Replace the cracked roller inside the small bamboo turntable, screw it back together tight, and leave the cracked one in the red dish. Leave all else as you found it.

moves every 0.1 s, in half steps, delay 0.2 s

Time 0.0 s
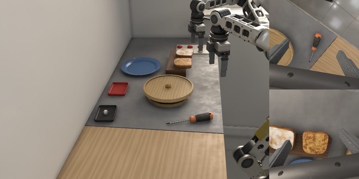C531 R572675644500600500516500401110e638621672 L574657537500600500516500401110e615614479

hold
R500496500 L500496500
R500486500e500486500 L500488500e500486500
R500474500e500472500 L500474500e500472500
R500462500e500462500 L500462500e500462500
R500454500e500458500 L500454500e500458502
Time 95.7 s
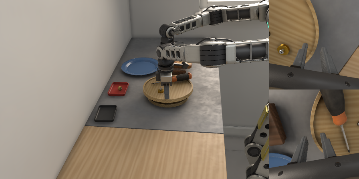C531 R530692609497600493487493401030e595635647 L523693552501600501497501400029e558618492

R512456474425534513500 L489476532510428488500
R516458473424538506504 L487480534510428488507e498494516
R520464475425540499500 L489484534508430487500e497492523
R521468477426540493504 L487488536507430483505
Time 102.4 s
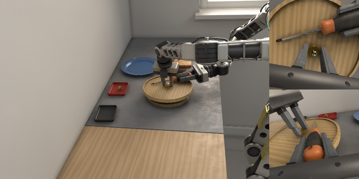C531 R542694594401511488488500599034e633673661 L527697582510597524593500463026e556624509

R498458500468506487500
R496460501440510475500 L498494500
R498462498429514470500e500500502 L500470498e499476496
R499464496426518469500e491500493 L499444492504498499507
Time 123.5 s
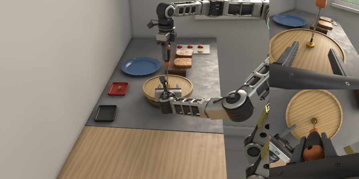C531 R526660580500600500547500588034e586617619 L526688564511518598599500489068e575656469

R498506500500618500500e500500502
R498506502500618500500
R498506502500618500500
R498506502500618500500
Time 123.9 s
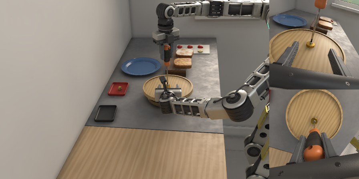C531 R526660580500600500595500530034e586617619 L526688564511518598599500489068e575656469

R498506502500618500500
R498506502500620500500e498500502
R500506502502620500500
R500506502502618502500
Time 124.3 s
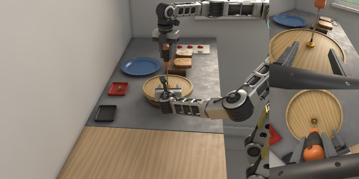C531 R526660581501600500584499445034e585618619 L526688564511518598599500489068e575656469

R500506502500618502500
R500506502500620500500e501500506
R500506500500618500500
R500506500502618500500
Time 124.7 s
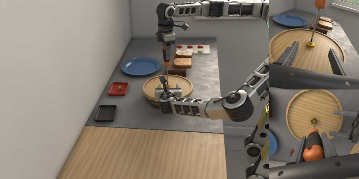C531 R526660581500600500510500400034e586618620 L526688564511518598599500489068e575656469

R500506500502618500500
R500506500500620500500
R500506500500620500500e500504502
R500506500500618500500
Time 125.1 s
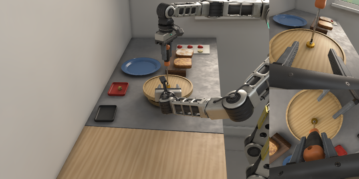C531 R526660581500600500429500429034e585618620 L526688564511518598599500489068e575656469

R500506500500618500500
R500506500500618500500
R500506498502610500500e502500500
R500506498502570500500
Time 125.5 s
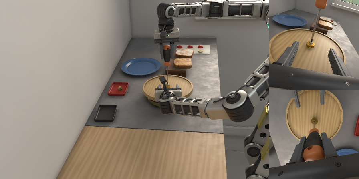C531 R527660581500600499401500511034e585619620 L526688564511518598599500489068e575657469

R500506500500526500500
hold
hold
R500496500
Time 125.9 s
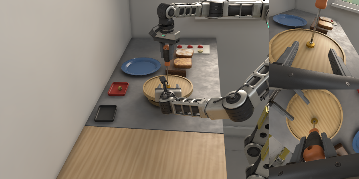C531 R527660580500600500420500560034e585619620 L526688564511518598599500489068e575656469

R500488500500492500500
R500488500500450500500
R500494500500406500500
R498498500500388500500
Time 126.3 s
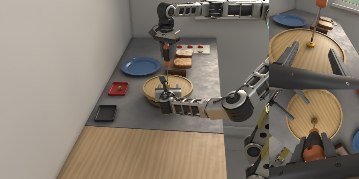C531 R527659581500600499418500558034e586619620 L526688564511518598599500489068e575656469

R498500502500384500500
R500500502500382500500e500490502
R500500502500382500500
R498498500500384500500
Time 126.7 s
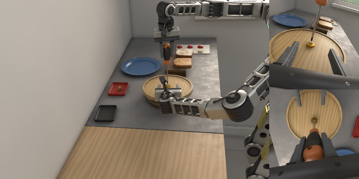C531 R526658581500600500401500484034e585618619 L526688564511518598599500489068e575656469

R498500500500384500500
R498500500500382500500
R498500500500382500500
R500500498500384500500e502494500
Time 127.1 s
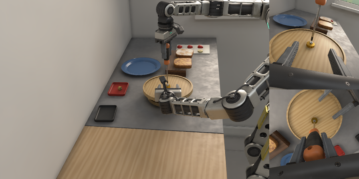C531 R526658581500600500450500413034e586617619 L526688564511518598599500489068e575656469

R500500498500384500500
R498498500500382500500
R500500498500382500500
R500500498500382500500
